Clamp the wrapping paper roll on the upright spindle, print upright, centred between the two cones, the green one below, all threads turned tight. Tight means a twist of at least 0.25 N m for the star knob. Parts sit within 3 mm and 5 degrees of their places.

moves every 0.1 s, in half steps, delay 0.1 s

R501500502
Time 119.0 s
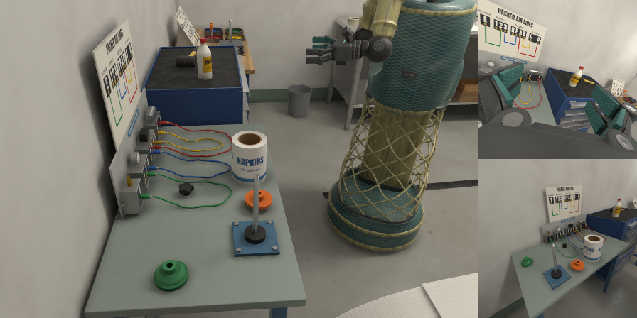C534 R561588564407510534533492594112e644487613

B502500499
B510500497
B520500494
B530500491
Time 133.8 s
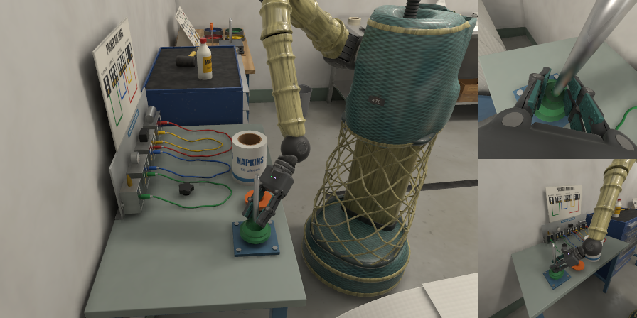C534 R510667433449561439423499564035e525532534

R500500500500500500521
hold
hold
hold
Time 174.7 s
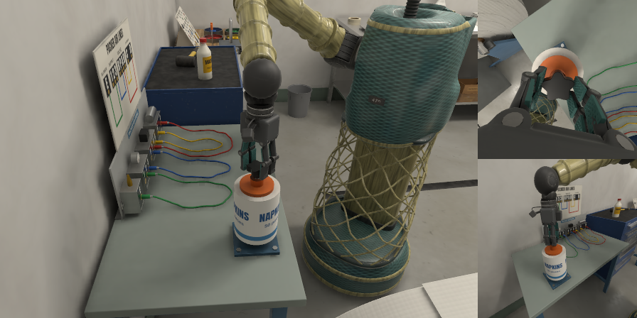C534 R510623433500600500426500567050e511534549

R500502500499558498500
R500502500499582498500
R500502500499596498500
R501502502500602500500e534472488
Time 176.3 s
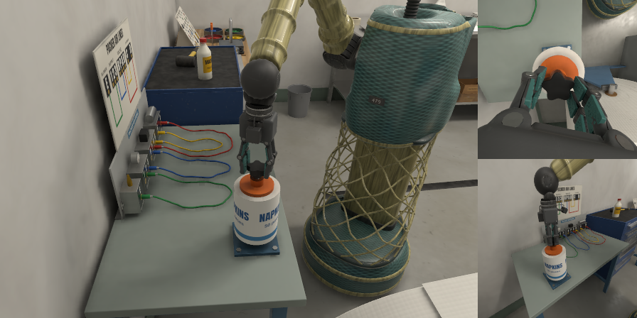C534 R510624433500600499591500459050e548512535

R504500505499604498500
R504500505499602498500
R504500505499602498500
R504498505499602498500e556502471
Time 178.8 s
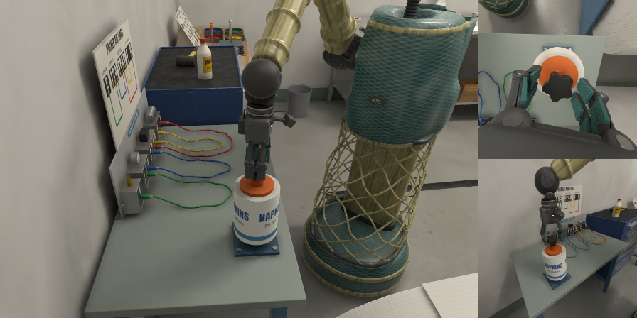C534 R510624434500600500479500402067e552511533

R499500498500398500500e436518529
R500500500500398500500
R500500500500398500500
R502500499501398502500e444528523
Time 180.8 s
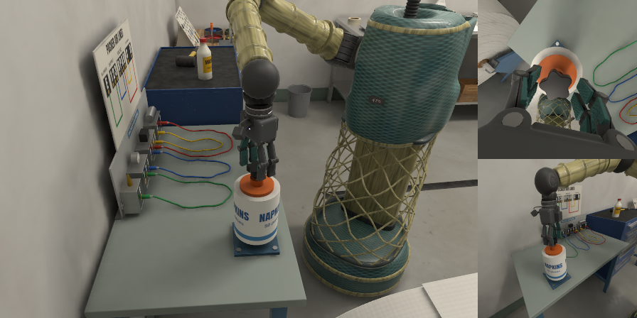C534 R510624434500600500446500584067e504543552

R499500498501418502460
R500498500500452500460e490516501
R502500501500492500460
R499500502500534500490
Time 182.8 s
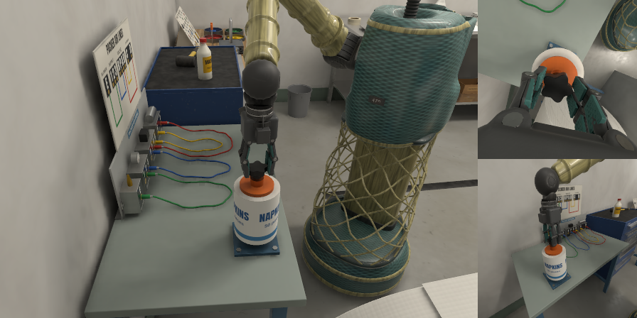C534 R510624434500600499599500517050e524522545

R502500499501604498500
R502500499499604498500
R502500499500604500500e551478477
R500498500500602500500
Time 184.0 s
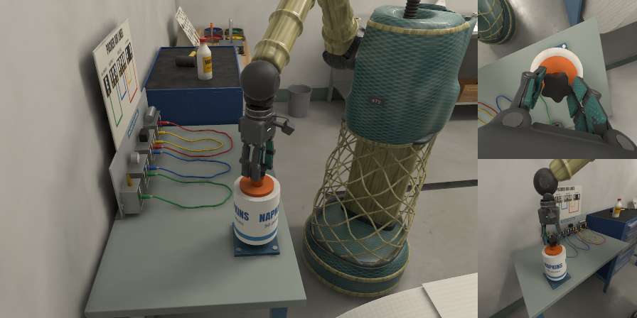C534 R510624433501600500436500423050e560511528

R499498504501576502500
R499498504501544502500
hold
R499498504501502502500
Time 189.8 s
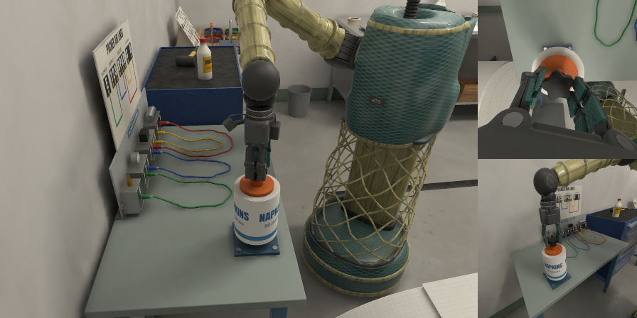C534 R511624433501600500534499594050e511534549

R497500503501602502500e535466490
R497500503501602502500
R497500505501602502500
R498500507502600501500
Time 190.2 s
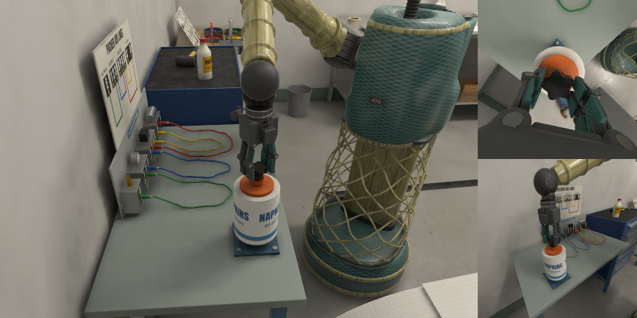C534 R510624433501600499590499543050e519527547

R498500507502602499500e545468483
R498500507502602499500
R500500508502600499500e548472480
R500500508502602499500e550474479
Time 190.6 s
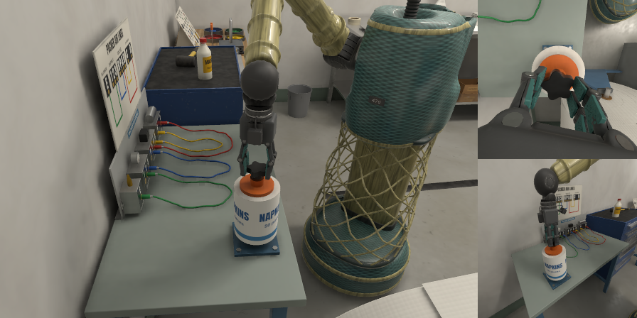C534 R510625433500600499597499477050e529520543

R502500508502602499500e554474478
R502500508501602498500
R505500509501602498500
R504500507501602498500
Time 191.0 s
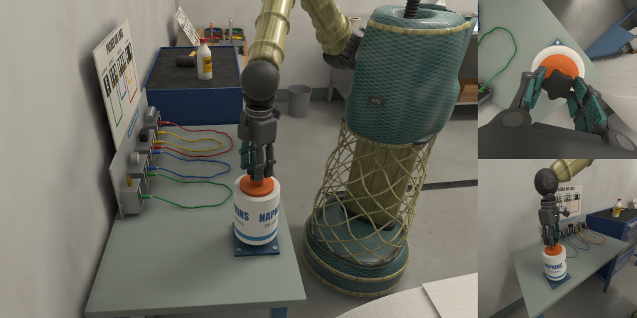C534 R510625433500600499545500411050e540514538

R506500507499602498500
R506500507500602500500e561488474
R508500506500600500500
R507500504500600500500
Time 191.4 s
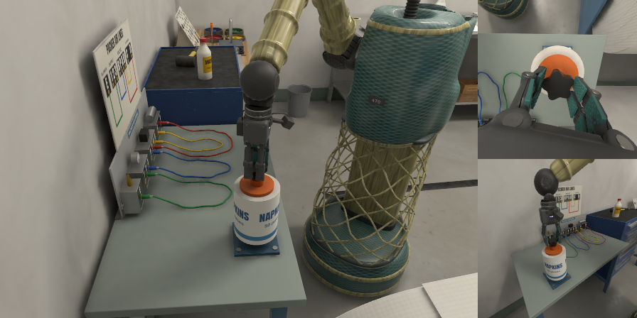C534 R510625434500600500469500405050e554511531

R507500502500600500500
R507500502500592500500
R506498500500576500500e548504473
R506498500502544499500
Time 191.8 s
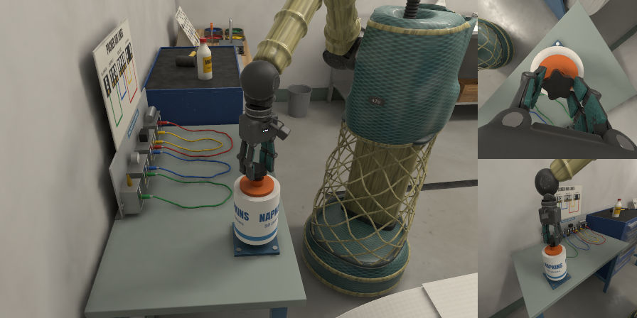C534 R510625434500600499413500451050e567511524

hold
hold
R502498499500500500500
hold
R502498499
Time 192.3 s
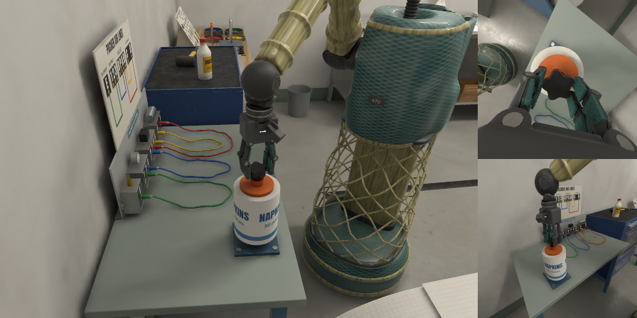C534 R510625434500600500405500470050e571512522

hold
R502498499500498500517
R504498499500478500500
R506498500500452500500
R502500501500428500500
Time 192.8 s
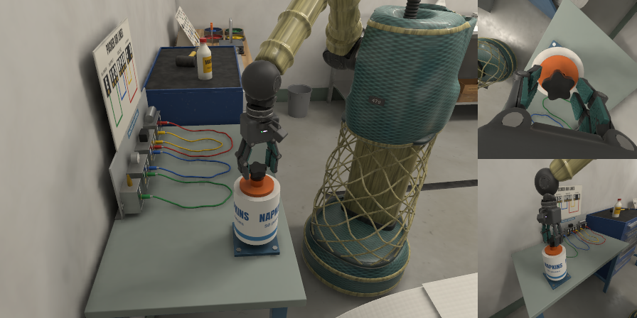C534 R510625434500600500407500464065e570511523

R499500502500408500500
R498500501500398500500e433500534
R498500501500398500500
R498500501500400500500
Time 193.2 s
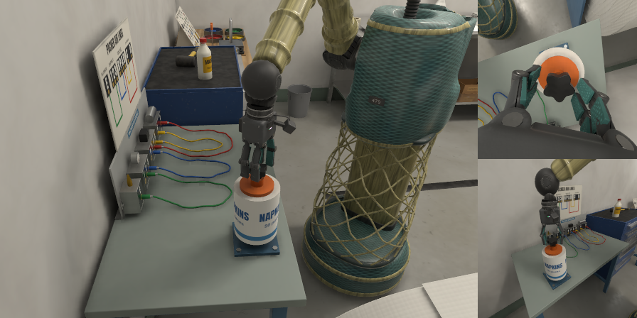C534 R510625434500600500457500410067e559511529

R500500500502398499500e436514529
R499500498502398501500
R499500498500398500500
R502500499500398500500e436520529
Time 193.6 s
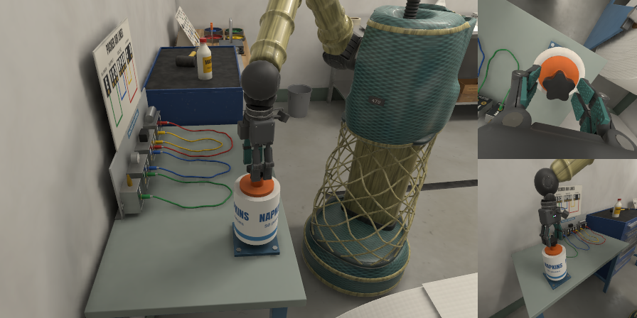C534 R510625434500600500533500406067e545513536

R500500500500398500500
R500500500500400500500
R502502499500400500500
R502500499500398500500e446532522
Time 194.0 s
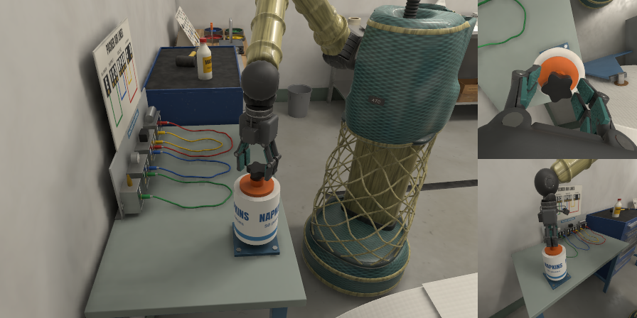C534 R510625434500600500585500448067e532518541

R500500500500398500500
R500500500500398500500
R502500499500398500500e455536517
R502500501500398500500
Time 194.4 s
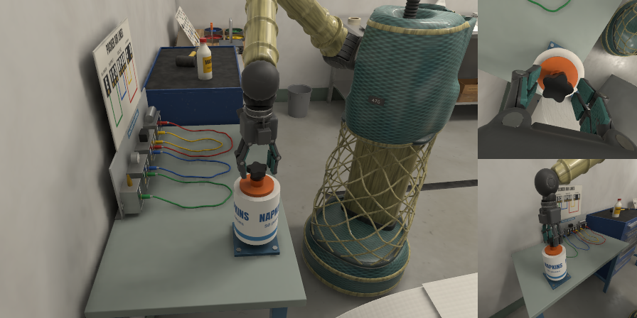C534 R510625434500600500597500524067e522525546

R501502502500398500500
R500500500500398500500e464534511
R502500499500400500500
R500500500501398502500e467536510
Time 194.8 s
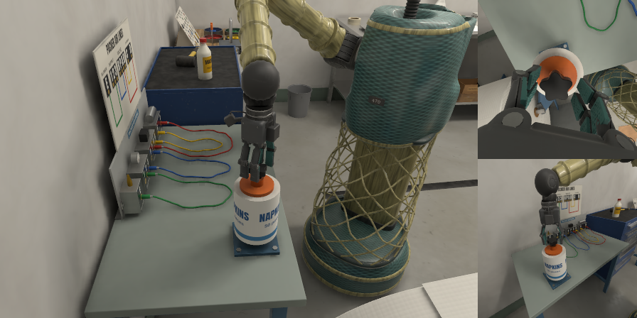C534 R510625434500600500543500590067e513532549

R501500502501398502500
R500500500500398500500
R500500500500398500500e474534505
R500500500500398500500
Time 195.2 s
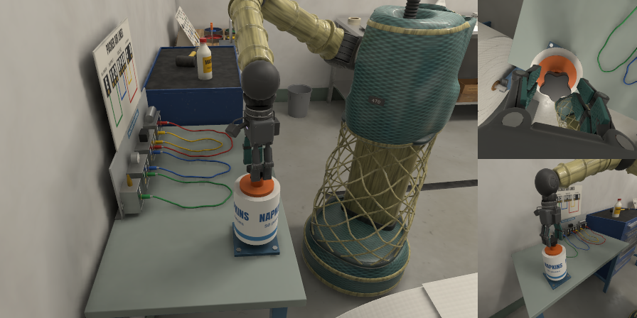C534 R510625434500600500467500594067e507539551

R498502501500398500500e476534505
R500500500500404500500
R500500500500414500460e485526500
R501500498500446500460
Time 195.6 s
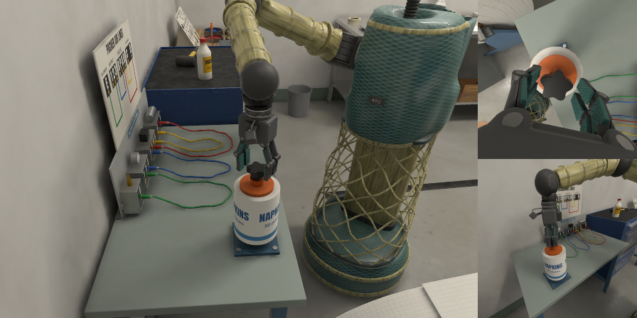C534 R510625434500600500412500547067e502546552

R502500499500484500460
R502498499500526500460
R501500502500560500490e508486498
R501500502500582500490
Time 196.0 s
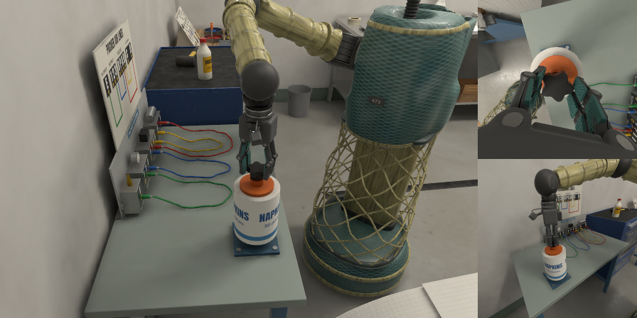C534 R510625434501600500411501546052e501548552

R501500502500596500490e518472497
R501500504502602499500
R501498504502602499500e522468496
R501498504500602500500
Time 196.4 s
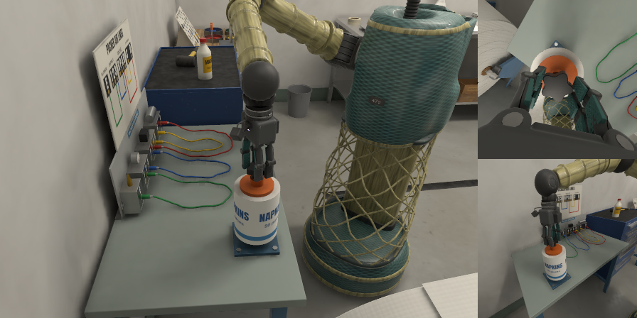C534 R510625434501600499455501589052e505542551

R501498504500602500500
R503498503502604499500e529468492
R505498503502604499500
R505498503502602499500
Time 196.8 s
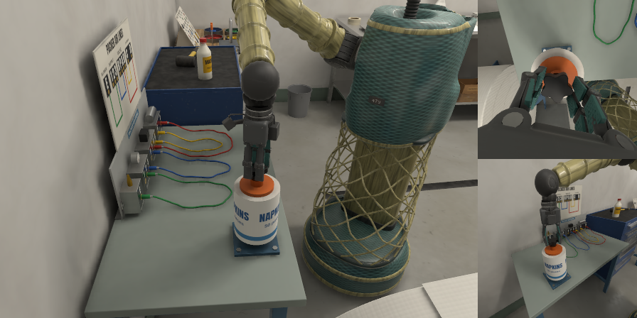C534 R510625434500600499539501592050e510535550

R505498503502602499500e536466487
R505498503502602499500
R504498501502602499500
R504498501502604499500e542468481
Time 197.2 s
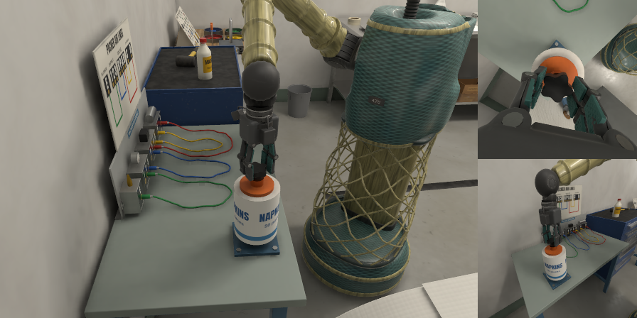C534 R510625434500600499592500539050e518527547

R504498501502604499500
R504498499499602498500
R502498499499602498500
R502498499499602498500e552474478
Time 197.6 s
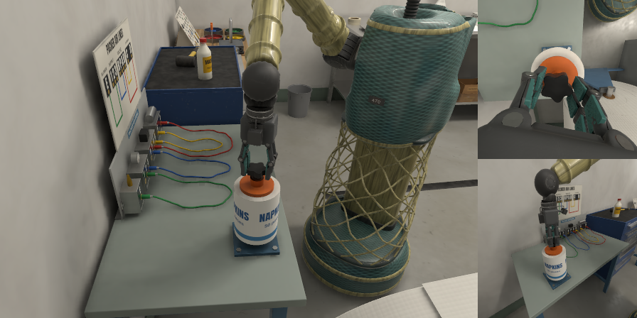C534 R510625433500600500593500463050e528520543

R502498499500602500500
R502498499500602500500e553478476
R500498500500602500500
R500498500500602500500
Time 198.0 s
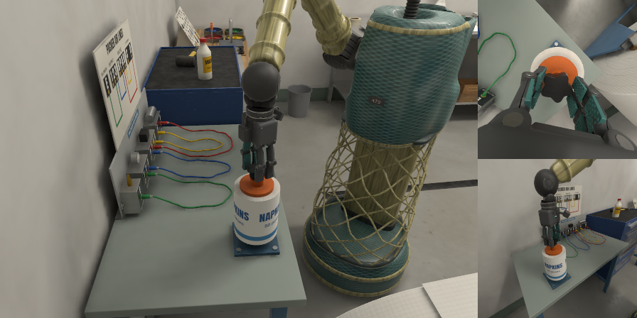C534 R510625433500600500548500412050e540515538

R500498500500602500500
R500498500500602500500e560488472
R498498501501602502500
R498498501501602502500
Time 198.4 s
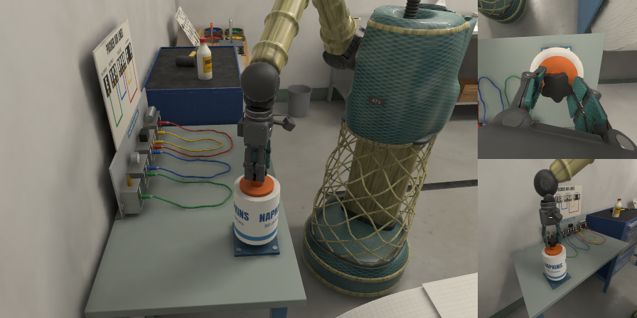C534 R510625433501600500473500404050e552512531

R499498502501600502500e560498470
R499498502501592502500
R499496502500580500500
R499496502500550500500
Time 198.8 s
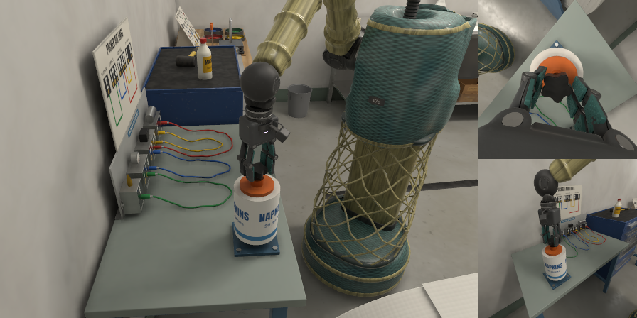C534 R510625433501600500414500448050e565512525

R499496502501520502500
hold
hold
R501498502500500500500
hold
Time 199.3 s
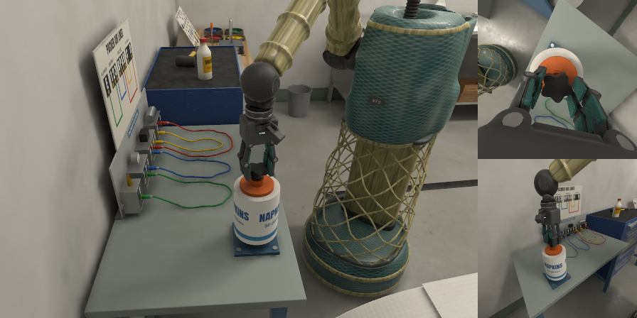C534 R510625433501600499405500470050e569512522

hold
hold
R500498500500500500500
hold
hold
hold
R500500500500500500500
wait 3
R501498502501470502517
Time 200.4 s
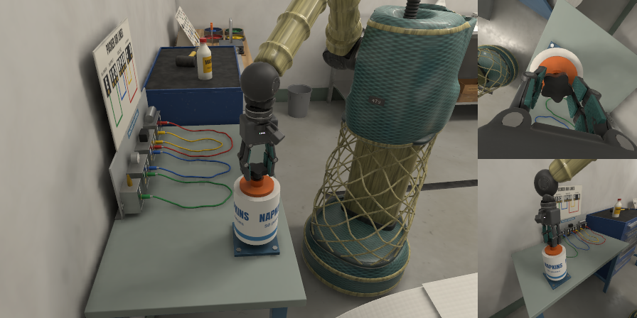C534 R510625433501600499404500471050e569512522

R501498502501442502500
R501496502500422500500
R501498502502408499500
R500500500500402500500e437502533
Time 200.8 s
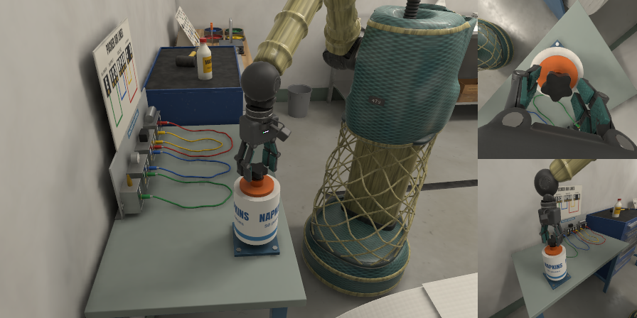C534 R510625433500600500422500438067e564511526

R502502499500400500500
R501500502500400500500
R502498501500400500500e438510531
R502498499500400500500
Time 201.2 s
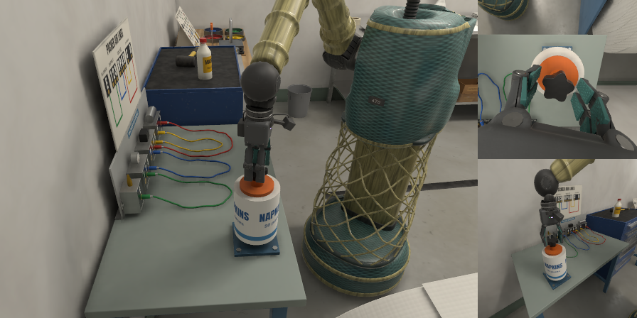C534 R510625433500600500487500401067e551512532

R500500500500400500500
R501502502500400500500e440520528
R501500502500400500500
R500500500500400500500
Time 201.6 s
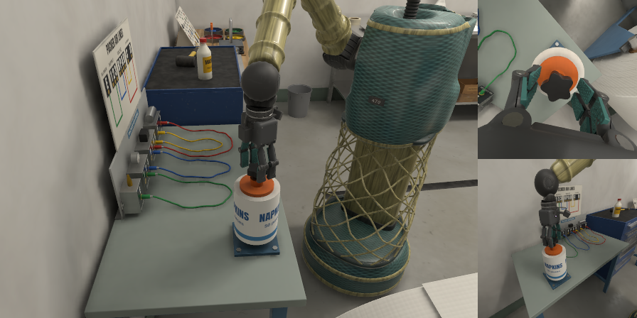C534 R510625434500600500559500420067e538516539

R500500500500400500500e446530522
R500500500501400502500
R498500501500400500500
R500498500500400500500e451534519
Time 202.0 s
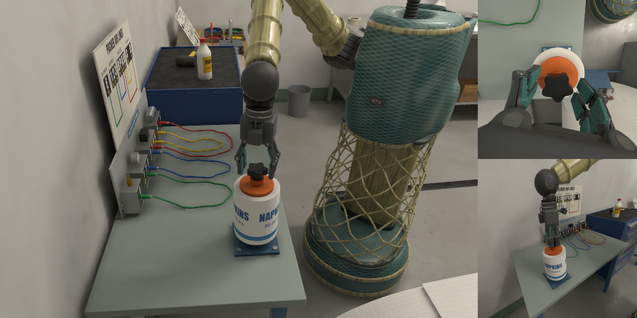C534 R510625434500600500599500484067e526522544

R502500499500400500500
R500502500500400500500
R501502498500400500500e462536511
R501500498500400500500
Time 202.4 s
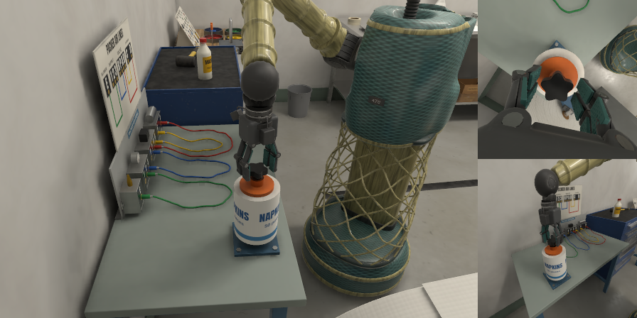C534 R510625434500600500582500557067e517529547

R501500498500402500500e467536510
R502500499501408502500
R502500499501418502460
R504500499500452500460
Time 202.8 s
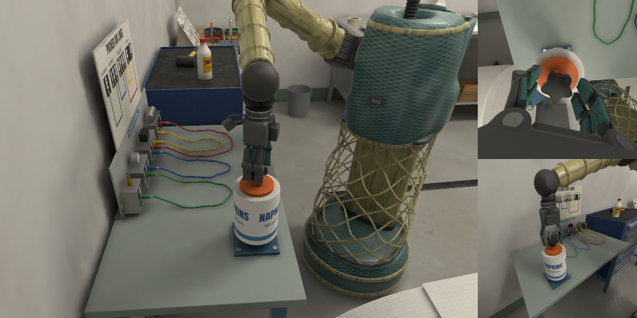C534 R510625433500600500522500598067e510536549

R502500499500494500460
R500498500500536500460e504494499
R498498501500568500490
R498498501499592498490
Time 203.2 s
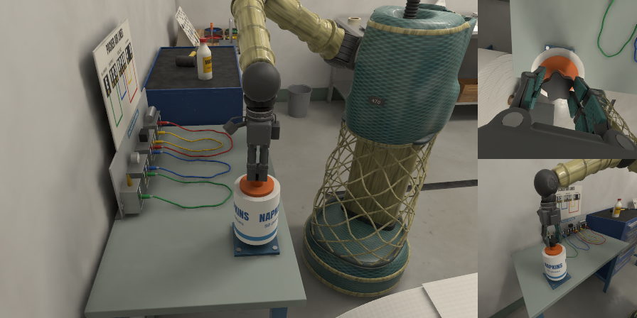C534 R510625433500600500513500599051e509537549

R499498502500604500490
R499498502500608500500e536464489
R499498502500608500500
R499498502500610500500e542464486
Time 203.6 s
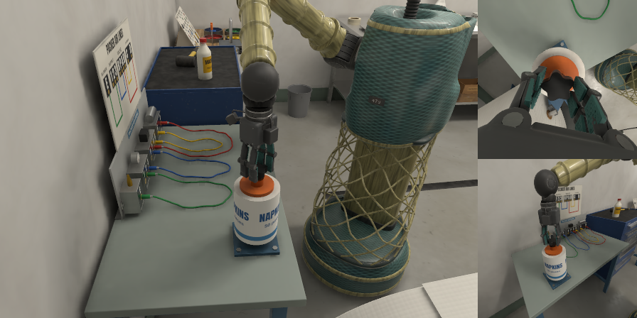C534 R510625433501600499577500564051e515530548

R499498504502610499500
R499498504502608499500
R500498506502608499500e550466479
R502498506502608499500
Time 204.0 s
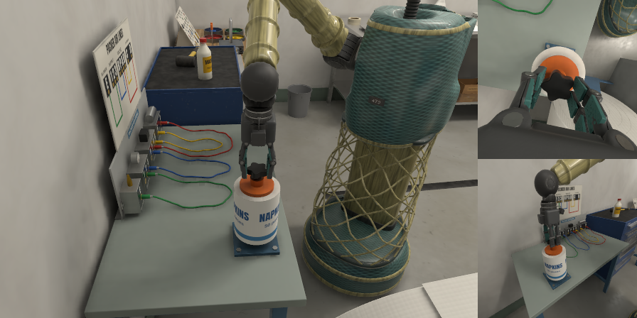C534 R510625433500600499599499487051e525522544

R502498506502606499500
R502498506502594499500e550476479
R502498506502578499500
R502496506502560499500
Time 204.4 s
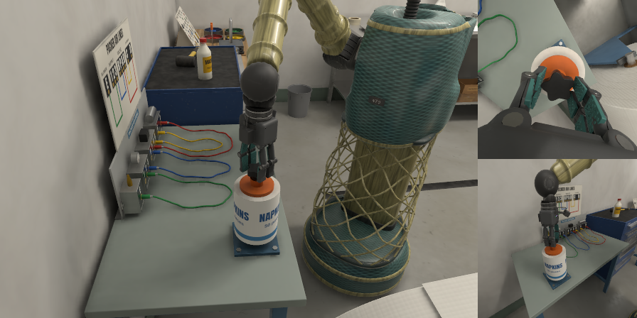C534 R510626433500600499562499421050e536516539

R502496506502544499500
R504496505500538500500
R504496505500538500500
R504496505500536500500e519494492
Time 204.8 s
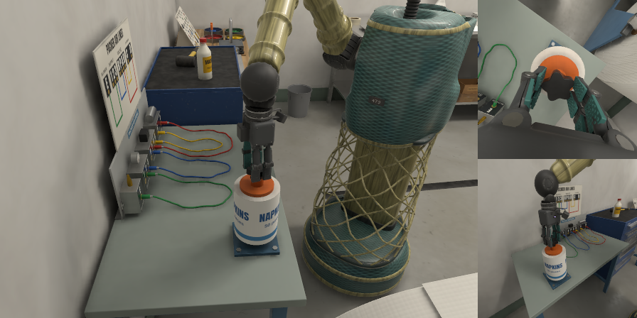C534 R510626433500600500528499404050e543514536

R504496505500536500500
R504496505500536500500
R504496505500536500500
R506496505500538500500
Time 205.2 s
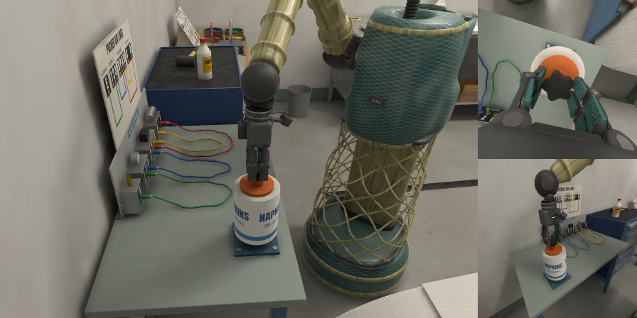C534 R510626433500600500501500400050e547513534

R506496505500538500500
R506496505500536500500
R506496505500536500500
R506496505500538500500e519496492
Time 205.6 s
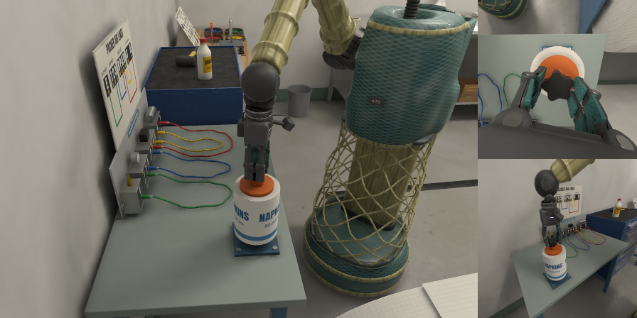C534 R510626434500600500473500404050e553512532

R502498501500496500500
hold
hold
hold
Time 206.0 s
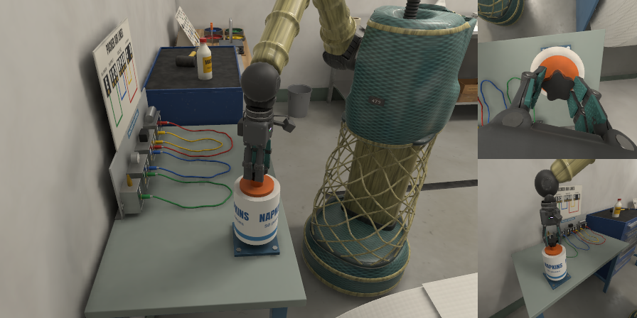C534 R510626434500600500468500405050e553512532

hold
R501498502500498500525
hold
hold
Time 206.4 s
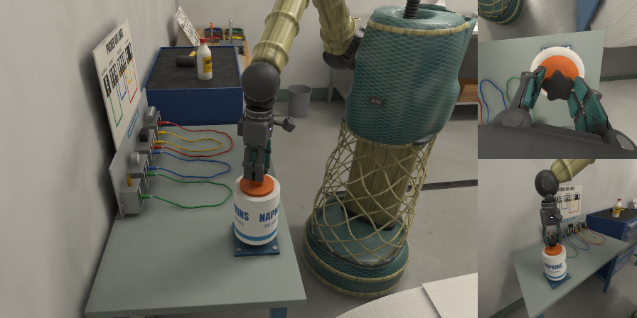C534 R510626434500600499468500405059e553512532

R502500499500500500500
R502498499
R500478500
R500450500
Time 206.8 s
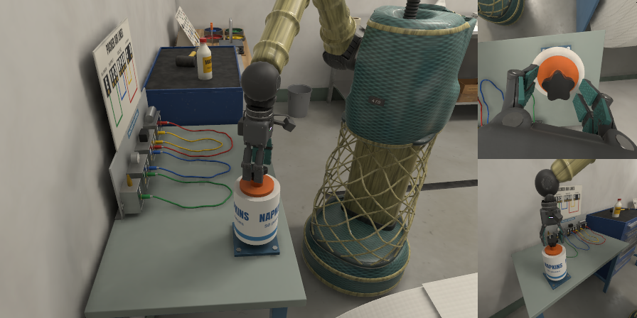C534 R510625434500600499468500405075e553512532

R504424505497500503500
R508412512489500505515
R513424521480500510500
R515450531473500514500
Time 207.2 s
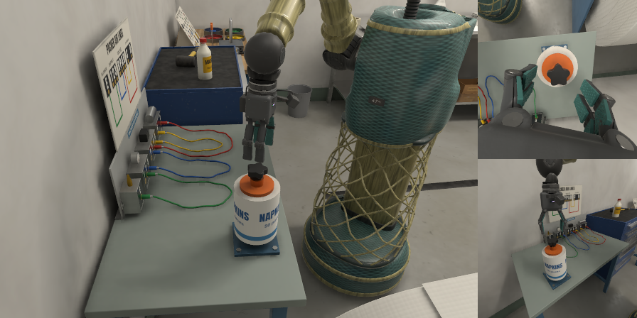C534 R511611435498600496469495405079e557504538

R519468536469500515500
R519474536470500517500
R518474534470500517500
R520476532471500515500
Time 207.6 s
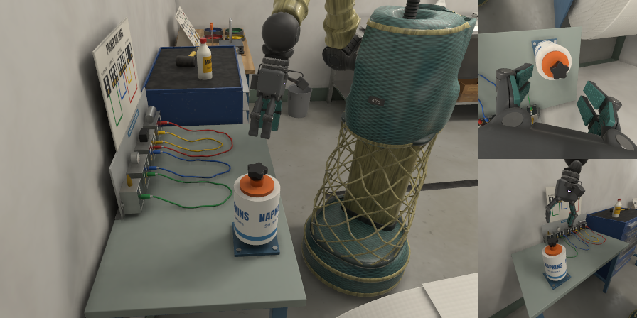C534 R514602442486595474471471409090e566491554

R516480527476500511500
R510486520484500509500
R505492509491500505500
hold
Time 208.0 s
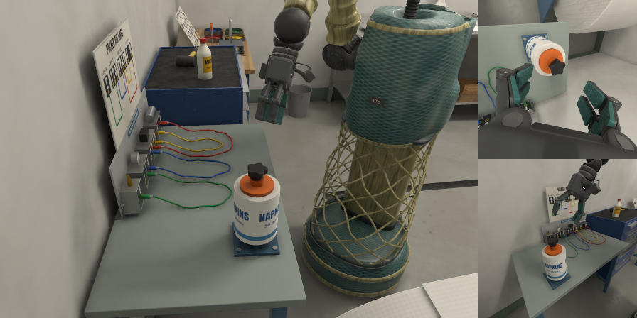C534 R518598448477587456474451417090e574484565

hold
hold
hold
hold
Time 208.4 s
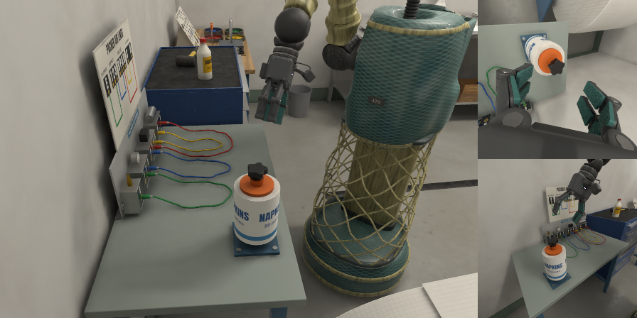C534 R518597448477587456474450417090e575483566

hold
hold
hold
hold
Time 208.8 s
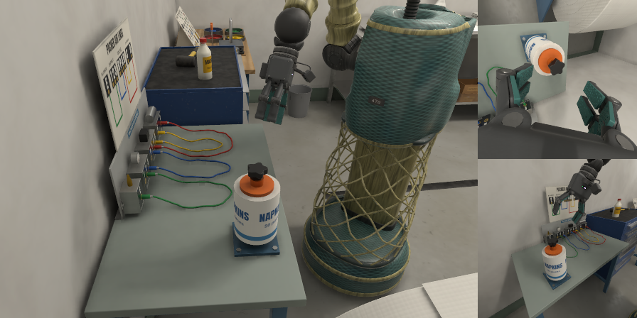C534 R518597448477587456474451417090e575483566

hold
